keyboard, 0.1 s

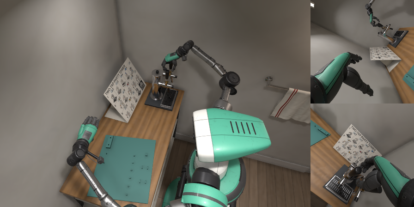R 112 952 1111, 0 100 0, -99 -1 14, 33, tips 16 25 125, 25 76 126, 6 70 125, -10 40 66, -22 39 59. L -310 924 593, -25 76 60, -39 49 -78, 96, tips 15 12 123, 21 -106 124, 4 -106 125, -13 -107 122, -28 -104 102. Base. Camera 2084, 1 76 65, 100 -2 0

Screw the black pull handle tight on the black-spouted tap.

R> a14 s1 x4 index -1 -2 0
